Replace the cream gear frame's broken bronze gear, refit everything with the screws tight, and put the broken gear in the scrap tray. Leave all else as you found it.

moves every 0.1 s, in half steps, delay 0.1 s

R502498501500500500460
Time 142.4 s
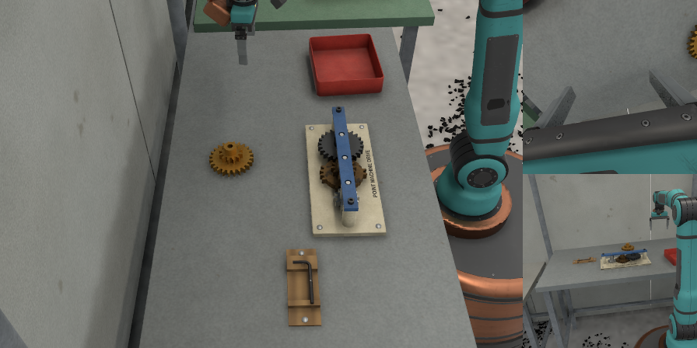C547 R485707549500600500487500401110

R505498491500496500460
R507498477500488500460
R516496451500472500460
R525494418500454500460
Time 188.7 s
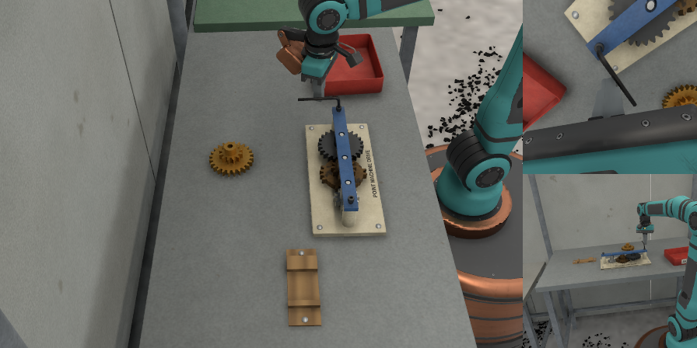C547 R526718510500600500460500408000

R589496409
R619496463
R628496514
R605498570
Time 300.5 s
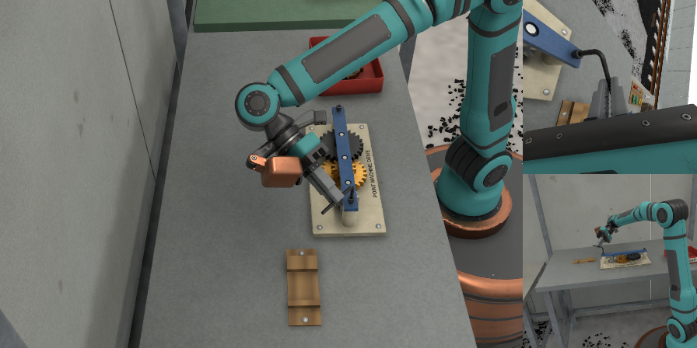C547 R530712431563550441536414465005

R506502502500488500500
R504500499500488500500
hold
R498500499499502502500
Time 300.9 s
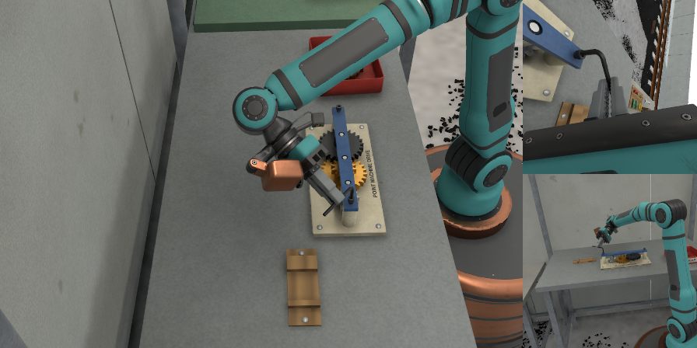C547 R531712430566550445538414467005

R497498503497512501500
R496500505497520501500
R498500506499522502500
R500500506
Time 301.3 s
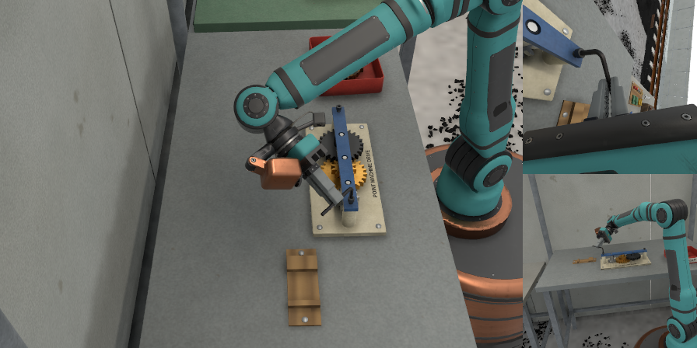C547 R530712431563550440536413465005

R503502505499504502500
R504502501499494502500
R504504499499488502500
hold
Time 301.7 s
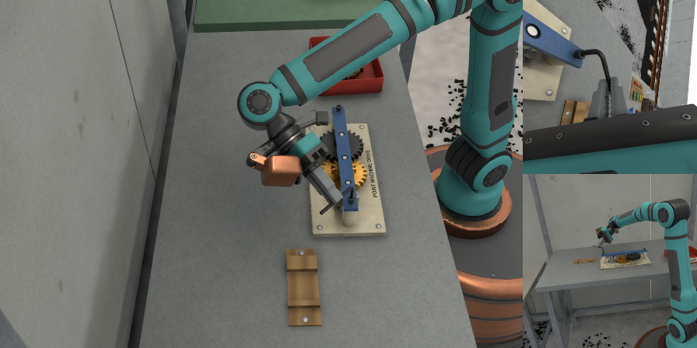C547 R530713431561550439535413464005

hold
R502502501
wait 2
R502500501
R502496501
R502492501
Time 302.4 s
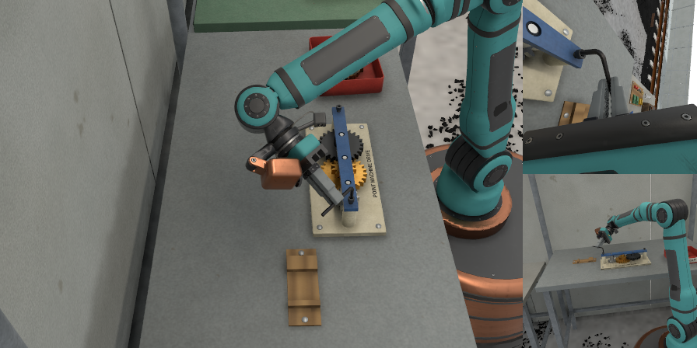C547 R530713431564550441536413465005

R501488503
R503484503
R503482503
R504484501
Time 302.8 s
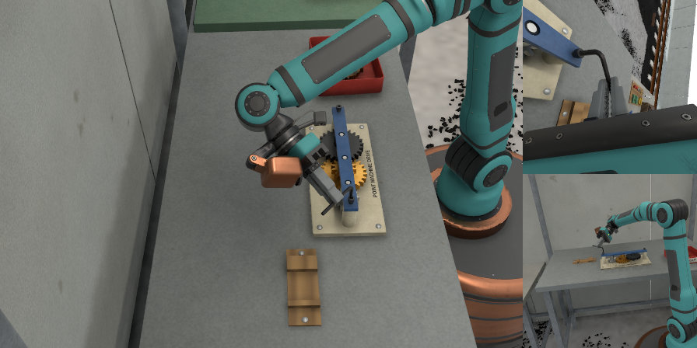C547 R530711431563550441537414466005

R502486501
hold
hold
hold
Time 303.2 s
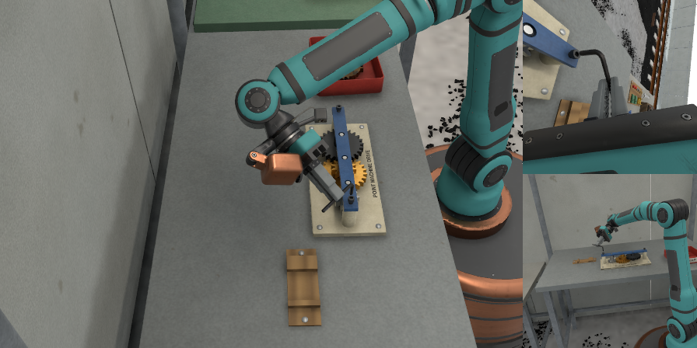C547 R530710431563550441537414466005

hold
R501500503496502499500
R501504503494504498500
R501508503
R504510501
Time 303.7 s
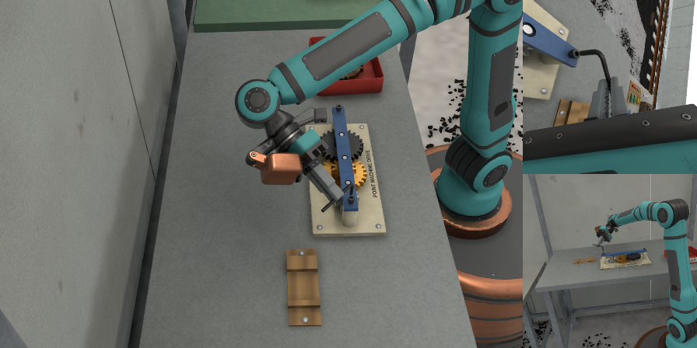C547 R530710431563549440536413466005

R504508501498502499500
R504506501500500500500
R502504501500492500500
R504502499500484500500
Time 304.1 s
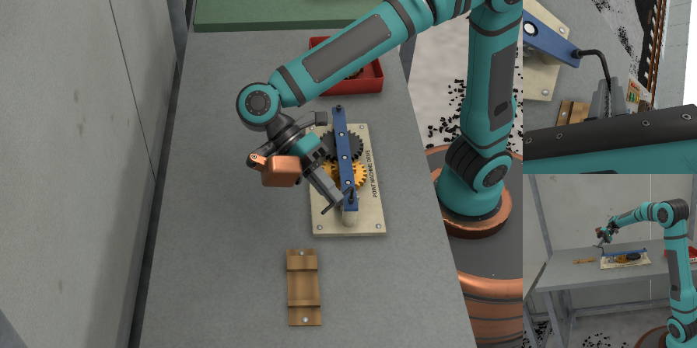C547 R530712431562548438535412467005

R506500496500482500500
R506500496
R504500499500504500500
R500500506499518502500
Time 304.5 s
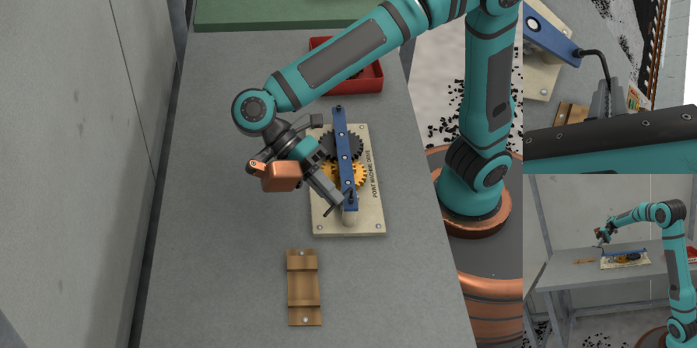C547 R531712430567548444537412470005

R496500511497528501500
R493500515499532502500
R494500511
R498500506502506501500
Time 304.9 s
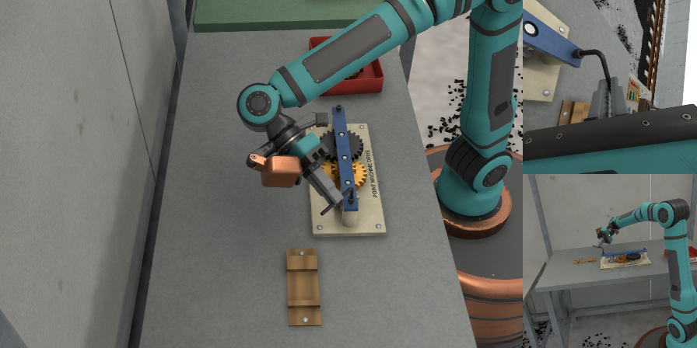C547 R530712431560547435533412466005

R504502499502490501500
R508502496500482500500
R508500496500484500500
hold
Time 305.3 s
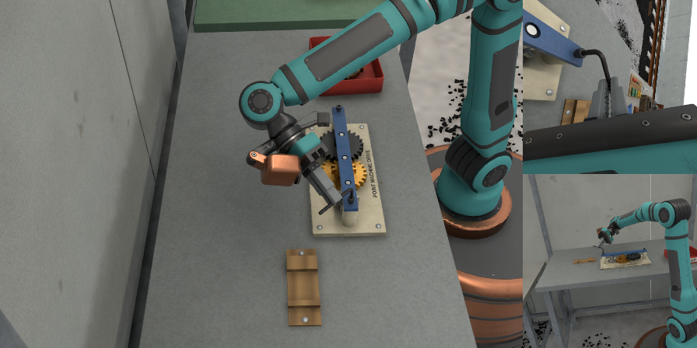C547 R530713431560548436534412465005

hold
hold
R503496503497500501510
R503496503500500500509
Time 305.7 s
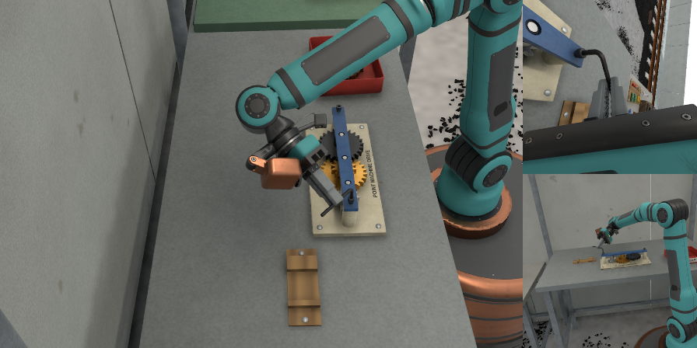C547 R530713431562548438535412467005

hold
R502498501500500500500
R502498501
R499496504
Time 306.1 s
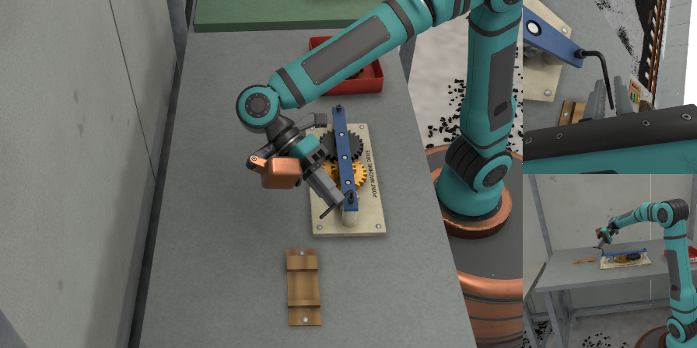C547 R530713431562548438535412467014

R496492507
R492484512503500503500
R489476513510500509500
R492468510520500521500
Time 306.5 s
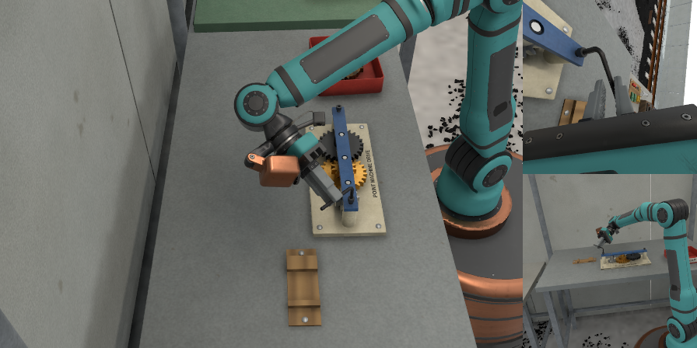C547 R529712432562549439536413466014

R497464501530500531500
R510470489539500540500
R519482481546500547500
R531496476550500552500
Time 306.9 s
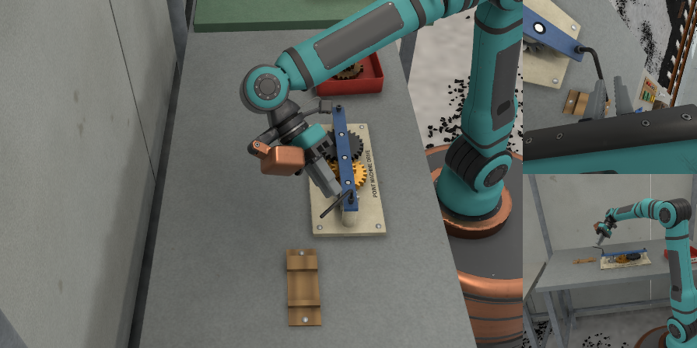C547 R529707431550572451552430450014

R539508477552500555500
R538520481552500555500
R532528485550498552500
R521536492547498549500
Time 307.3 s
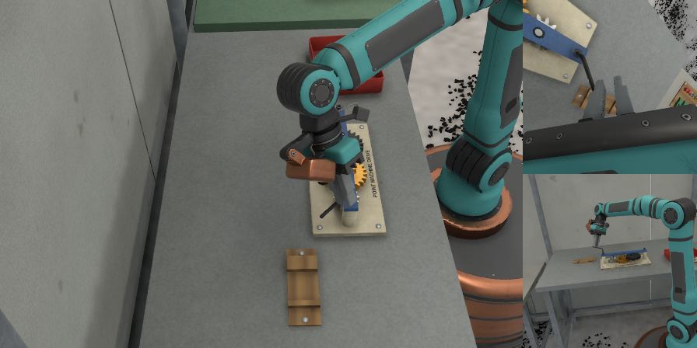C547 R535709427528592473566461436014

R512538495544498546500
R506530500534500536500
R502520501525500527500
R501510503
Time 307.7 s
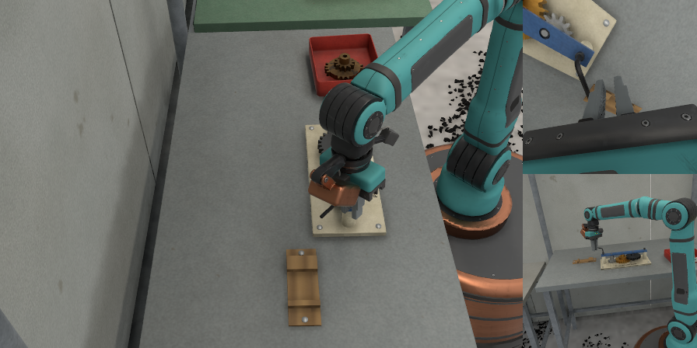C547 R536716426505600496572494431014

R501504503506500508500
hold
hold
hold
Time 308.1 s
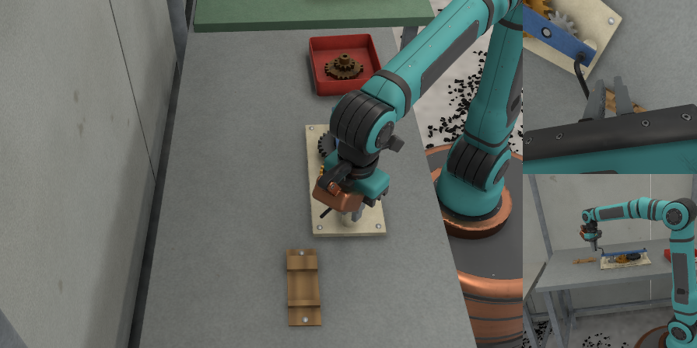C547 R536717427500600500572500431014

R480498508500500500486
R459498522
R438498555
R437498589
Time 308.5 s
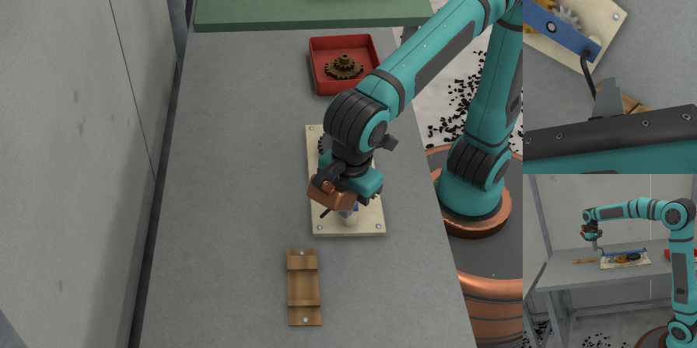C547 R531717429500600500572500431000

R468496616
R510496625
R564498607
R602498573
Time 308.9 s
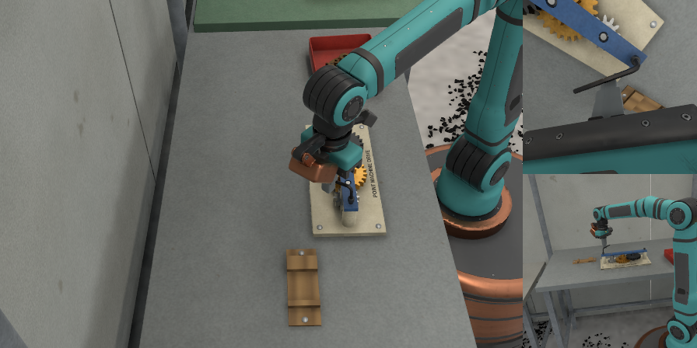C547 R528717446500600500572500431000

R622498519
R620498468
R588500417
R547500387
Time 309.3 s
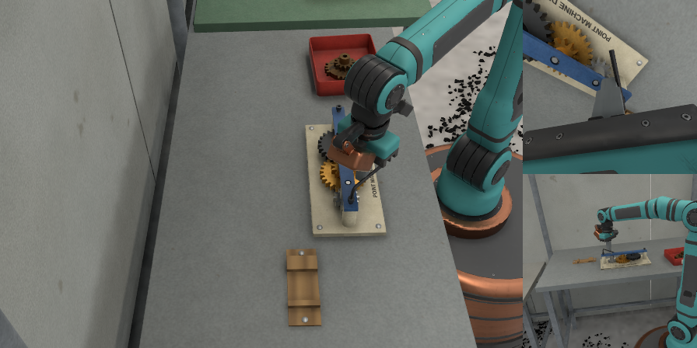C547 R548717447499600500572501431000

R491500379
R442500393
R402498434
R382498482
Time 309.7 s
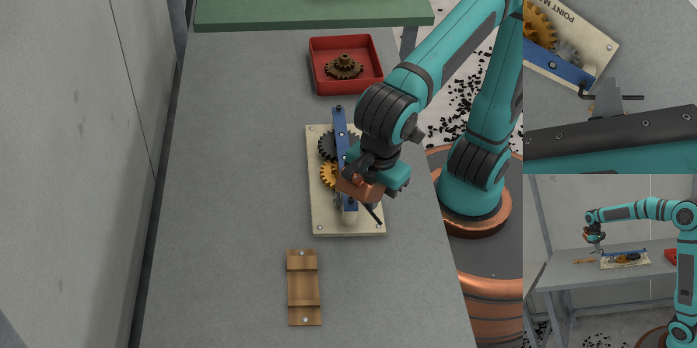C547 R542717429500600501572501431000

R388498541
R413498587
R462496616
R514496625
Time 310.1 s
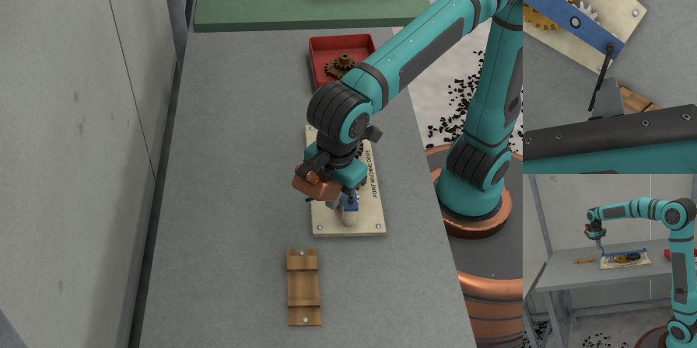C547 R527718436500600500572500431000

R567496604
R605498570
R622498514
R619498463
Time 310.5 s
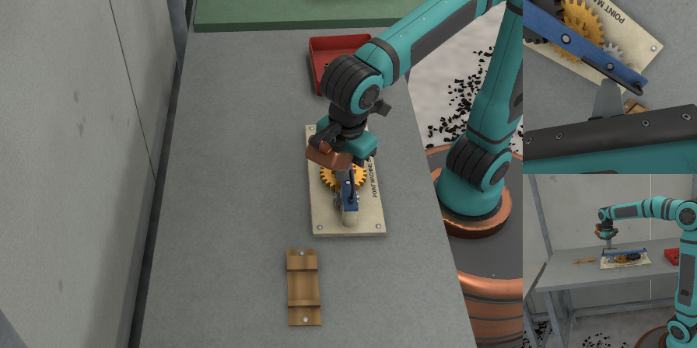C547 R537717452500600500572500431000

R587498415
R544500386
R486500382
R437500395
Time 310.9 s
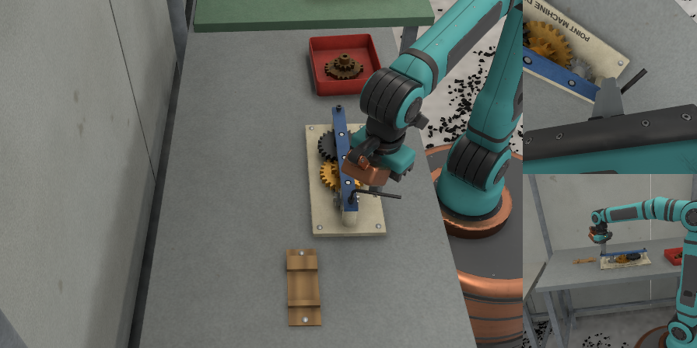C547 R549717436499600500572501431000

R398500437
R380498486
R388498546
R416496590
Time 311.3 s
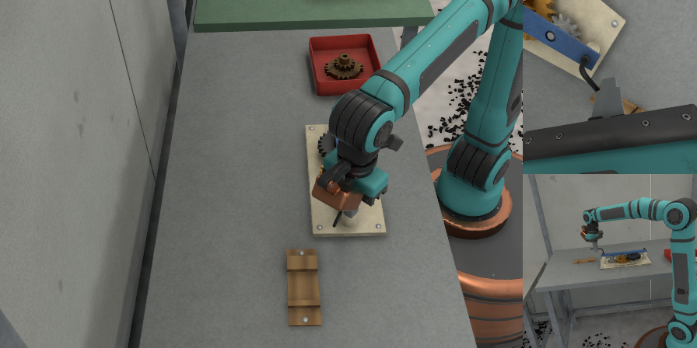C547 R534718429500600500572500431000

R468496618
R519496624
R572496601
R607498564
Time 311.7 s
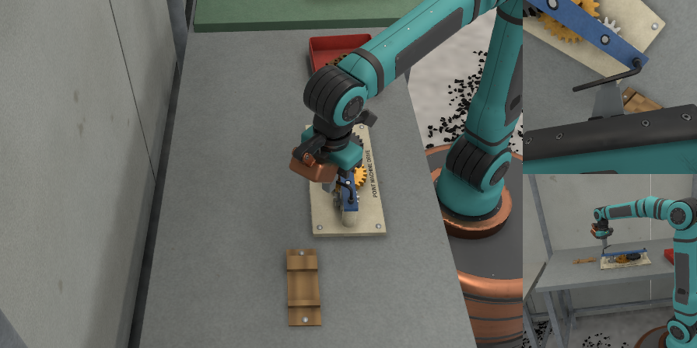C547 R530718449500600500572500431000

R623498511
R617500458
R582498411
R540500385
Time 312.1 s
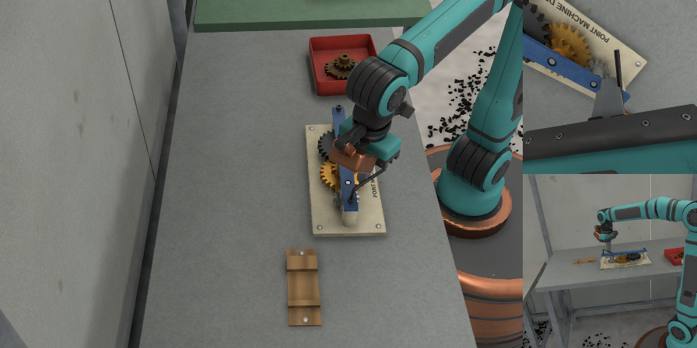C547 R548718446499600500572501431000

R482498381
R435500397
R395500442
R379500492
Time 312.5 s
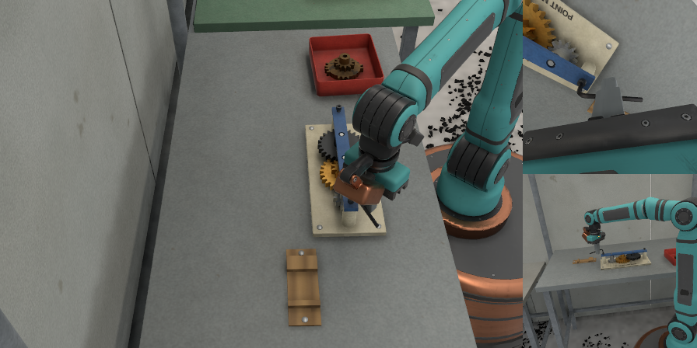C547 R543718430500600501572501431000

R391498551
R419496593
R472496619
R523496623
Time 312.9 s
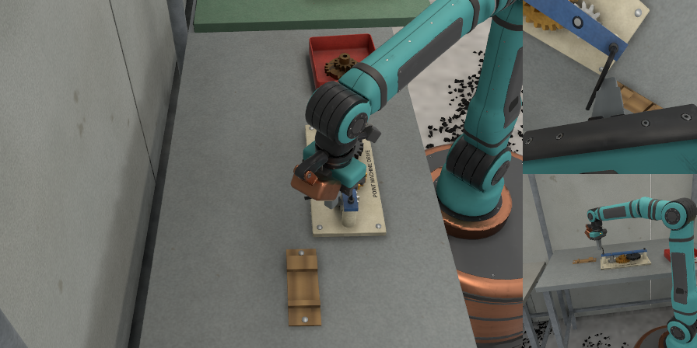C547 R526718437500600500572500431000

R575496598
R610496561
R623498504
R615500456
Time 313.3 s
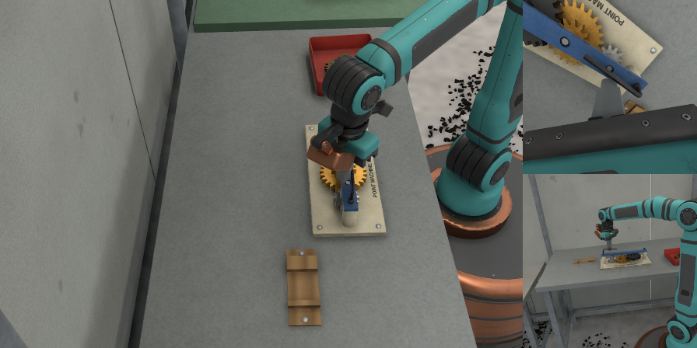C547 R540718451499600500572500431000

R578500408
R536500383
R478498381
R430500399
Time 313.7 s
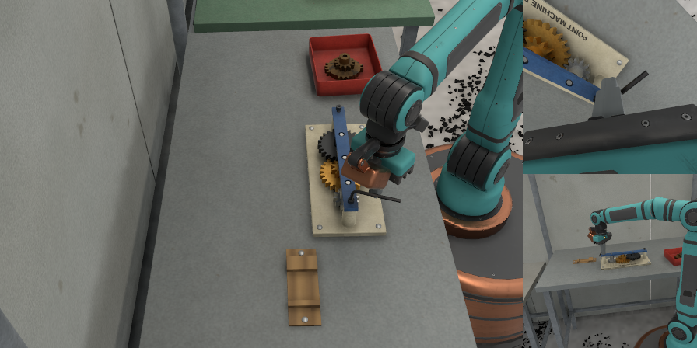C547 R549718438499600500572501431000

R393498446
R379498496
R393498556
R422498597
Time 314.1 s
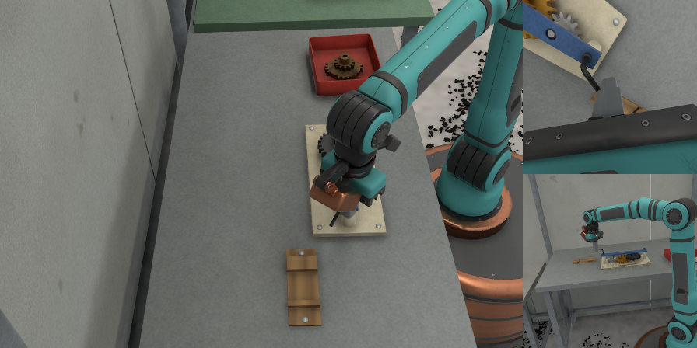C547 R533718429500600500572500431000

R475496620
R527496623
R580498596
R612498557
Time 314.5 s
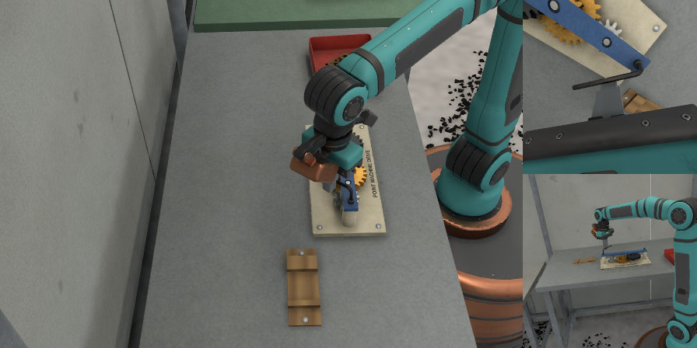C547 R529718447500600500572500431000

R622498500
R613498451
R575500405
R530500382
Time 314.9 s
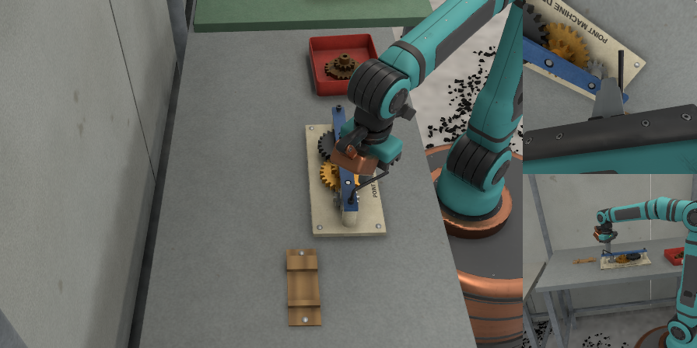C547 R547718447499600500572501431000

R473500382
R429500401
R412498440
R418498473
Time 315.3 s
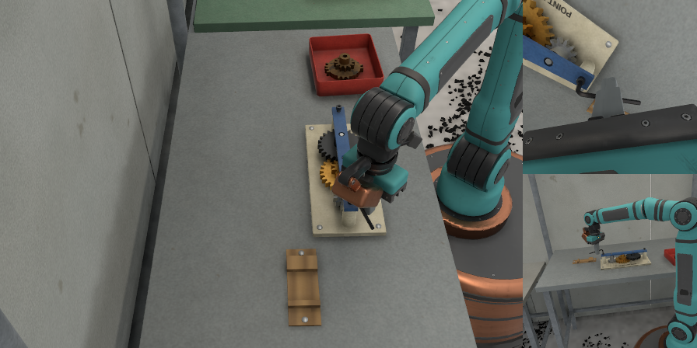C547 R543719429500600501572501431000

R447496495
hold
hold
hold
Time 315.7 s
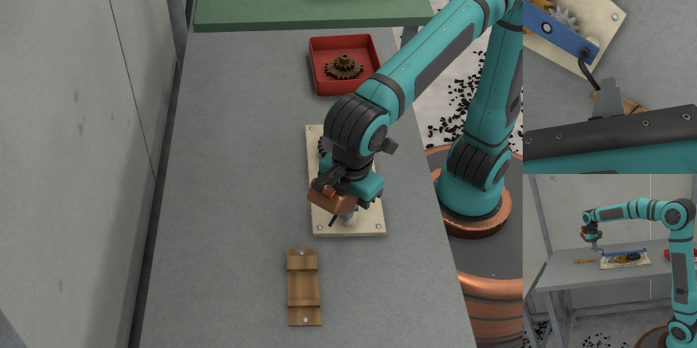C547 R534719427500600500572500431000

hold
R508496501
R513490500
R521478499
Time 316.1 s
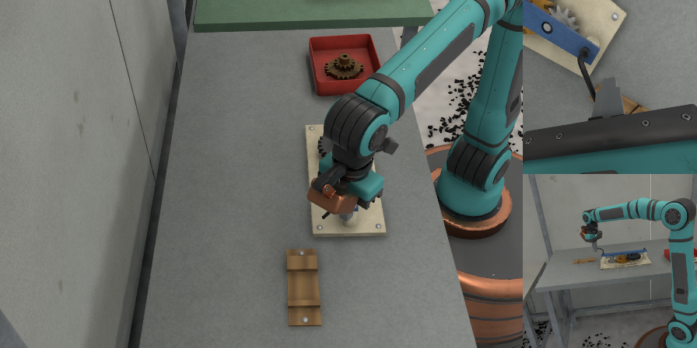C547 R535718427500600500572500431000

R523464499497500497500
R519454500490498486500
R508450502483494474500
R491456508474492458500
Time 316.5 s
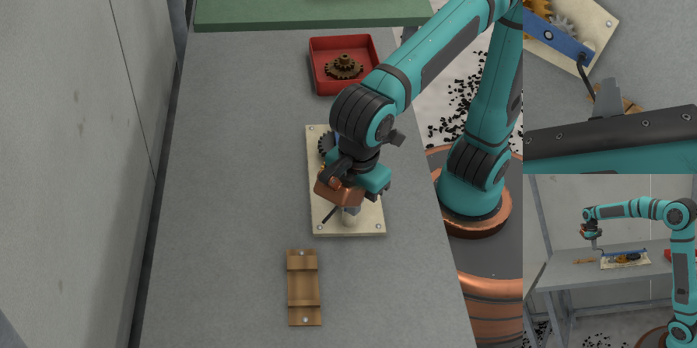C547 R537713427503600497573496431000

R479466512465490446500
R467478517457490438500
R462484521455488433500
R462494519453488432500
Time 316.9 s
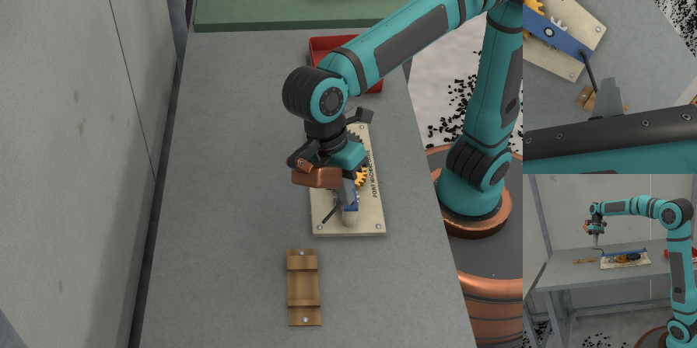C547 R534708428533592480570462439000

R467504519453488432500
R477516513456488435500
R486524510460490441500
R494524504469492452500
